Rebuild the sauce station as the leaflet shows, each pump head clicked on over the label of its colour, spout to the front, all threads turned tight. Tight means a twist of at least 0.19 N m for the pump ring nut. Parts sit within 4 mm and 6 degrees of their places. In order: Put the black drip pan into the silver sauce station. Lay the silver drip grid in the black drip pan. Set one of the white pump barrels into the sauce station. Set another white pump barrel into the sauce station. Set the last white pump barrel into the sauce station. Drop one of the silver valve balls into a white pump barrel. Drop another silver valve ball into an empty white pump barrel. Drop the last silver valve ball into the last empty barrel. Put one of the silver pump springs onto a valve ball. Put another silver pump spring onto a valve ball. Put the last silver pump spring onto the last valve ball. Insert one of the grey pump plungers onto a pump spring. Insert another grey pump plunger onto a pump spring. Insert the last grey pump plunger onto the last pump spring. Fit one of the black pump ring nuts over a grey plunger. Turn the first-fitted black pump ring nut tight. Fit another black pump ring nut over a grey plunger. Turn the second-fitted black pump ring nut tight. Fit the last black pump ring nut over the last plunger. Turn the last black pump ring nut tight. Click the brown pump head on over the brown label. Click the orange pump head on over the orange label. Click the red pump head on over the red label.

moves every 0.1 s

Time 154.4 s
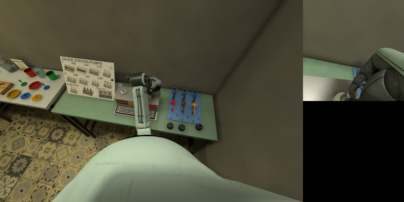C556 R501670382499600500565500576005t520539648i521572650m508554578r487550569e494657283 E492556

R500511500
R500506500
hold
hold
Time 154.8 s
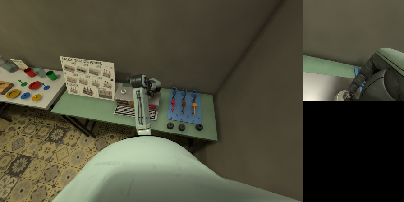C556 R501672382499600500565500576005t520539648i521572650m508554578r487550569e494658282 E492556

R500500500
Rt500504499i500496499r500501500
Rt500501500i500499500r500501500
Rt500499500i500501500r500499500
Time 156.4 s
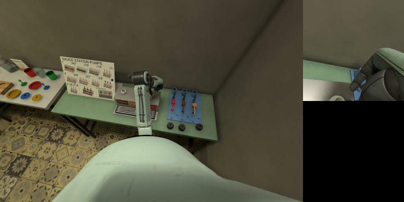C556 R506666383499600500565500576011t520536648i520578650m508553586r487549579e495656285 E492556

R538500510499502500500
R543507512500502500500m500500502
R543514511500502499500
R542517511500503499500m500499501
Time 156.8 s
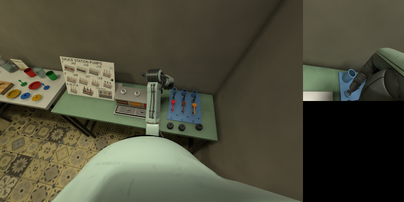C556 R521669387499600499567501574012t520535649i520578650m508553589r487549579e501655288 E492556

R541520511m500499501
R539521510501502499500
R537521509501502499500
R533519509501502500500
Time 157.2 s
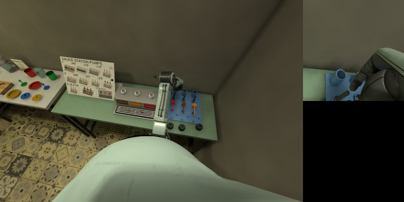C556 R541679392500600499570501571011t520535649i520578650m508552590r487549579e507654289 E492556

R524514506
R516509504501501499500
R508504502
hold
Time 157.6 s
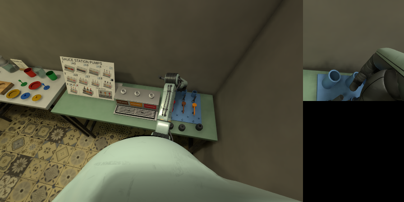C556 R547683394500600499571501571011t520535649i520578650m508552590r487549579e510653290 E492556

R499500500
hold
hold
hold
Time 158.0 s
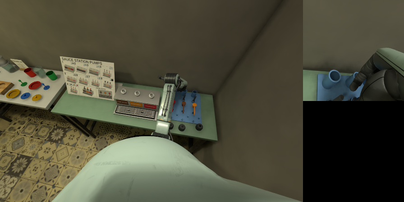C556 R547683394500600500571500571011t520535649i520578650m508552590r487549579e510653290 E492556

R497509503
R495518505
R496520503
R498516501
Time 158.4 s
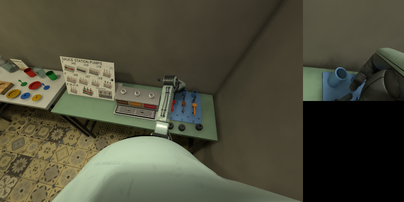C556 R545690395500600499571500571011t520535649i520578650m508552590r487549579e509653290 E492556

R499510500
hold
R500500499
Rt500504500i500497500
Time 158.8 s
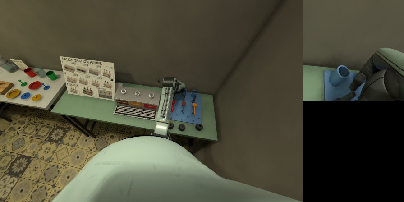C556 R545691395500600500571500571011t520535649i520578650m508552590r487549579e509654289 E492556

Rt500507500i501494500
Ri501494500
Rt500507500i501494500
Rt500506499i501494500
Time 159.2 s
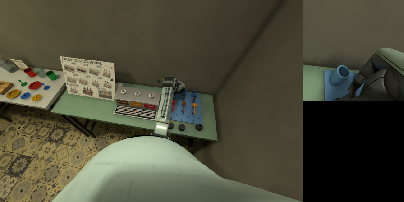C556 R545691395500600500571500571000t520542649i521571651m508552590r487549579e509654289 E492556

Rt500506499i501494500
Rt500504498i500496498m500500499
Rt501508498i501492497m500500497r500500498
Rt501512496i502489496m500499496r500500496
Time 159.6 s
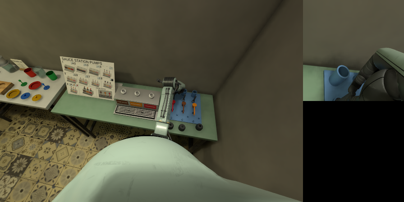C556 R545691395500600500571500571000t520543649i521570650m508552588r487549578e509654289 E492556

Rm500500496
Rm500500496r500500497
Rm500500496r500500497
Rm500500496r500500497
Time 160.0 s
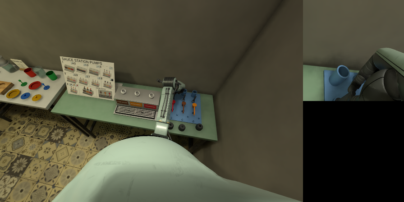C556 R545691395500600500571500571000t520544649i522570651m508552583r487549574e509654289 E492556

Rm500500496r500500497
Rm500500496r500501497
R500498500
R500489500m500501497r500501497
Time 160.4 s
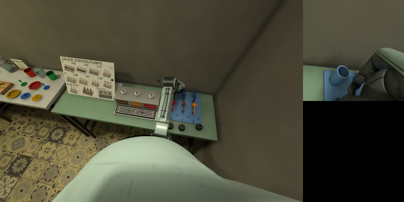C556 R545691395500600500571500571000t520544649i522570651m508552578r487550570e509654289 E492556

R500478500
R500470500
R498466500m500501499r499501498
R491465500
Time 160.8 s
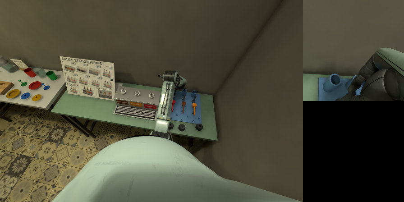C556 R545677395500600500571500571000t520544649i522570651m508554577r486551568e509652292 E492556

R481466500
R471465500
R464464499
R458468498
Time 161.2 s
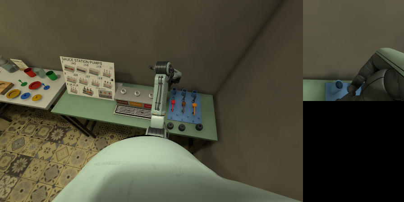C556 R531662395500600501571499571000t520544649i522570651m508554576r486551567e505650297 E492556

R455473498
R452482498
R448490498
R446496499
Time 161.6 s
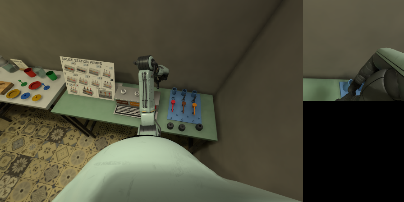C556 R509655394500600500571499570000t520544649i522570651m508554576r486551567e496648300 E492556

R447499499
R448501498
R448501497t502510497i501488496r500501500
R447501498
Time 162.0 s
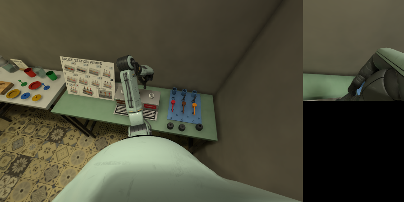C556 R486655393501600500571500570000t520544649i522570651m508554576r486552567e486647300 E492556

R447501498
R448501498
R448501498
R450501498
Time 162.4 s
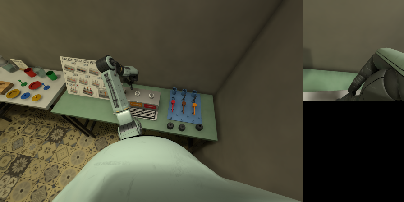C556 R463656392501600500571500570000t520544649i521570650m508554576r486552567e475644301 E492556

R454501498
R465501498
R477500499
R490500500500501501500
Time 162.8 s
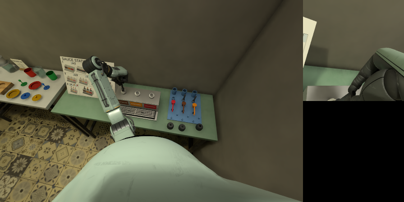C556 R450656391501600500571500570000t520544649i521570650m508554576r486552567e467641301 E492556

hold
hold
R500505499501499500500
R500511499
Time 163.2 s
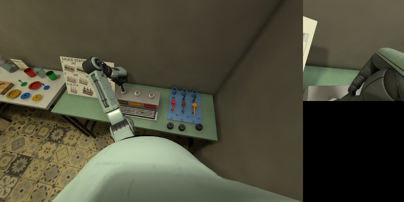C556 R449658391500600501571499570000t520544649i521570650m508554576r486552567e467641301 E492556

R500514499501500500500
R501514500
R500514500
R500514500
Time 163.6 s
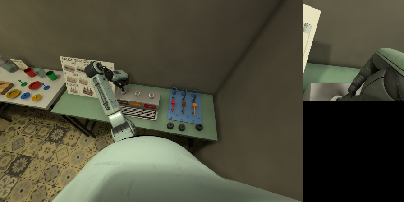C556 R449663391500600501571499570000t520544649i521570650m508554576r486552567e468643299 E492556

R500509500
hold
hold
Rt501507498i502491497
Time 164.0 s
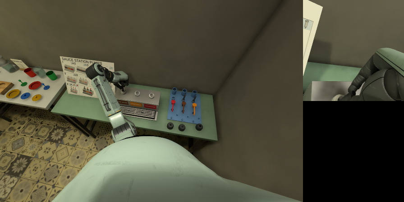C556 R449665392500600501571499570000t520544649i521570650m508554576r486552567e468644298 E492556

Rt500502499i500497499
Rt500499500i500501500
hold
Ri500501500
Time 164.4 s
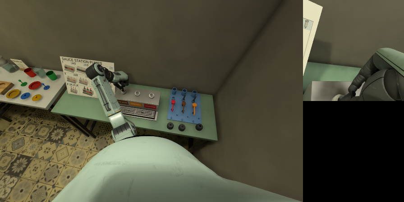C556 R449665392500600501571499570001t520542649i521571651m508554576r486552567e468644298 E492556

Rt500499500i500501500
Rt500497500i499503500
Rt500493500i499506500m500499503r500498504
Rt500495500i499504500m500498505r501497507
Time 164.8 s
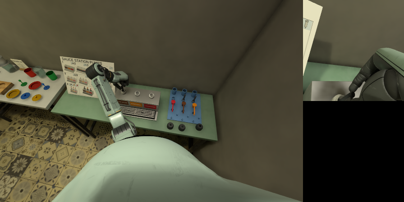C556 R449665392500600501571499570007t520538649i521576651m508553578r486551569e468644298 E492556

Rm500499509r501497508
Rm500501506r500499507
Rm500500504r500500505
R500499500m499500503r500500504
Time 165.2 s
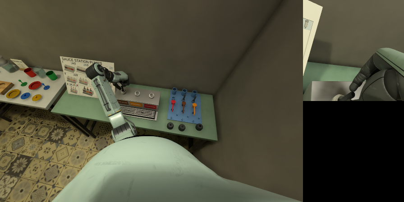C556 R449665392500600501571499570009t520536649i521577651m508553585r486549578e468644298 E492556

R500490500m499500503
R502481500t500499500
R515479499i500501500m500500503
R530484499
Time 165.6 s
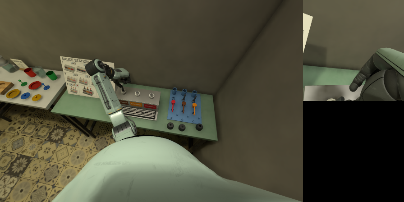C556 R454658391500600501571499570010t519536649i521577651m508553589r487549579e469643299 E492556

R542492500t500499500
R549498500
R551501500
R551501499
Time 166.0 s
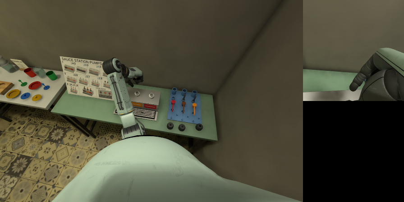C556 R475657391500600501571499570011t519535649i521578651m508552590r487549579e478647298 E492556

R550501499
R551501499
R551500500
R550501500
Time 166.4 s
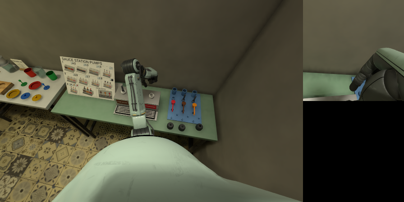C556 R498657391500600501571499570011t519535649i521578651m508552590r487549579e489650297 E492556

R550503499
R550505499
R550508500500500500500
R549512500
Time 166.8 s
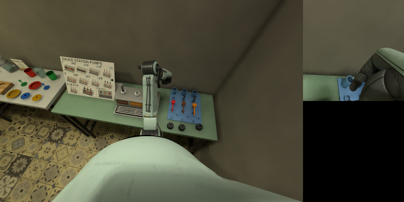C556 R517659391499600501571500570011t519535649i521578651m508552590r487549579e499651295 E492556

R548516499
R547518499
R546521499500500499500
R544523499
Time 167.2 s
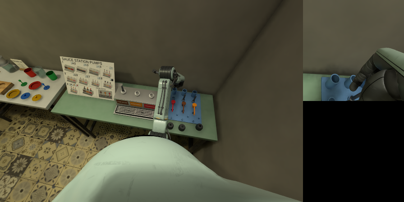C556 R541669390499600500571500570011t519535649i521578651m508552590r487549579e507652292 E492556

R544524500
R544524500
R542523500
R538521499
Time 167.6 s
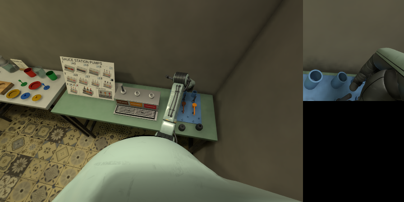C556 R558678390499600500571501570011t519535649i521578651m508552590r487549579e514653290 E492556

R528515499
R518510500
R508505500
R502501500
